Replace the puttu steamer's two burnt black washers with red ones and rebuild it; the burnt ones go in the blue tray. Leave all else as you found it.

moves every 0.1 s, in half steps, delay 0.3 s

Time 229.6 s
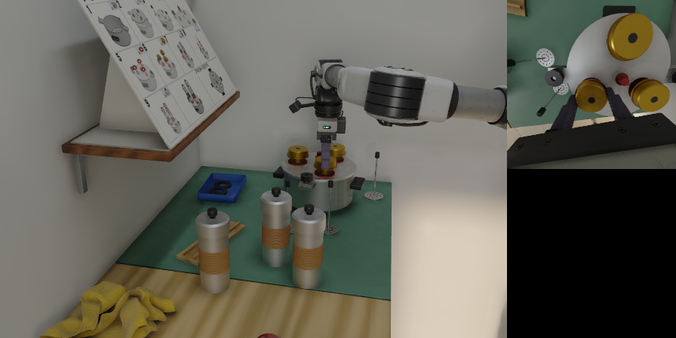C523 R544627559500600501531499595053e560558470

R499500498499598503500
R499500498498596501500
R499500498499596503500
R499500498499594503500
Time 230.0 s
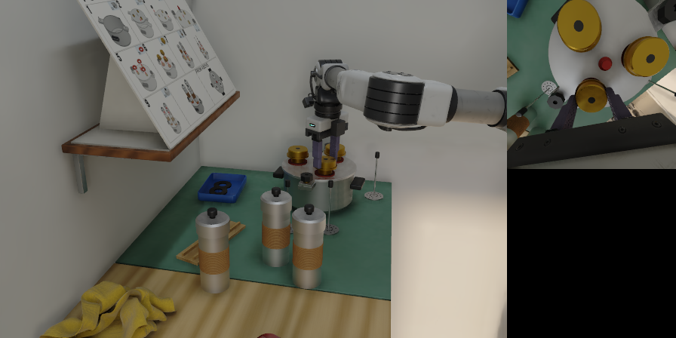C523 R544627559501600501584499555053e560560470

R499498498499576503500
R499498498499554503500
R499498498499542503500
R499498498500540504500
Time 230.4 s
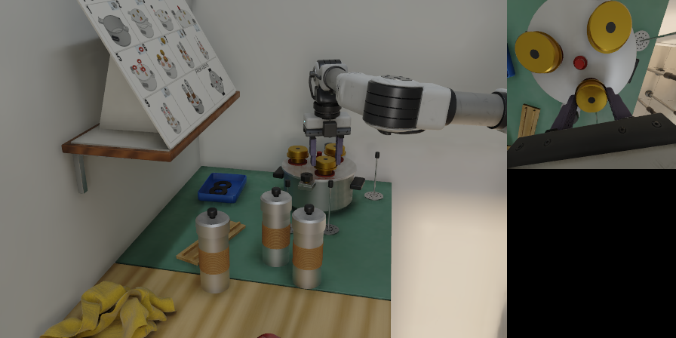C523 R544627559502600500600498496053e559562470

R499498498500540504500
R499498498500540504500
R499498498500540504500
R499498498500538504500
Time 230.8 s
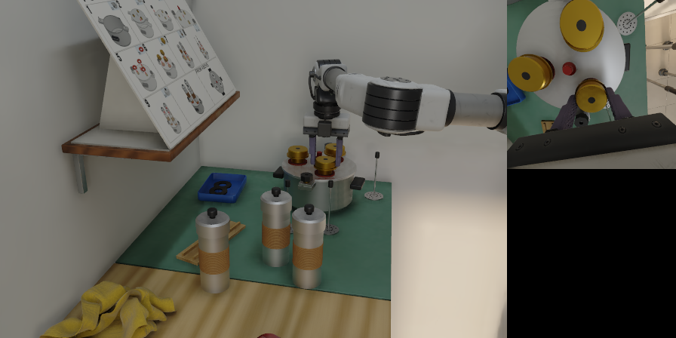C523 R544627559502600500594498467053e559562470

R499498498502538504500
R499498498502540504500
R499498498502540504500
R499498498502540504500
